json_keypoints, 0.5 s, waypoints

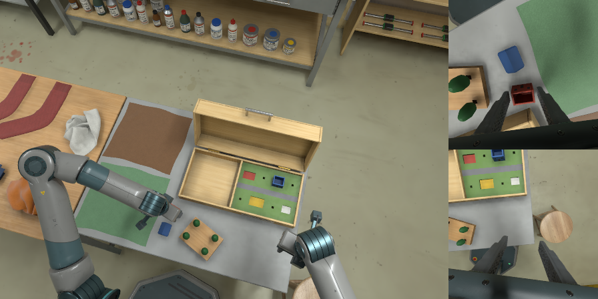R 488 -281 248, 0 0 -100, 0 -100 0, 70. L 454 172 32, 17 -1 -99, 5 100 0, 61. Base. Camera 305 -140 1265, 35 19 -92, 48 -88 0
{"right": {"points": [487.8, -280.8, 367.8, 488.1, -235.6, 247.9, 488.0, -325.6, 247.7]}, "left": {"points": [433.4, 173.6, 150.6, 455.9, 213.1, 32.3, 451.8, 131.8, 32.3]}, "base": [0.0, 0.0, 0.000]}

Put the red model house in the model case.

{"right": {"points": [488.1, -281.1, 367.6, 488.3, -235.8, 247.8, 488.3, -325.8, 247.5]}, "left": {"points": [433.9, 174.0, 148.0, 456.4, 211.1, 29.7, 452.7, 134.8, 29.8]}}
